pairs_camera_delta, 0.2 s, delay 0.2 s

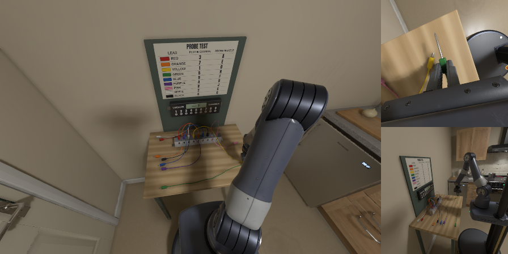R 340 219 745, 23 69 68, 5 69 -72, 12. Base. Head -8 45. Camera 1609, 0 -71 -71

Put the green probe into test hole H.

position x=-48 y=-92 z=-10 rotation rx=-0.9 ry=-1.3 rz=+29.9 grip=-12 | base forward=+0 left=+0 turn_left=+0.0 | head pan=+0.1 tilt=+0.1
